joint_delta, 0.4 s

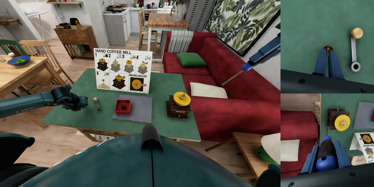R joints 114 69 -83 93 -69 106 16, 434 -362 1243, 11 24 -97, -26 94 20, 32. L joints 51 79 -78 115 -130 59 68, 416 395 891, 35 11 -93, 34 -94 1, 7. Torso joints 469. Base. Head 5 48. Camera 108 7 1395, 67 6 -74, 9 -100 0

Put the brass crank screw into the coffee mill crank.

R500500500500500500500468 L522475525480608563536493
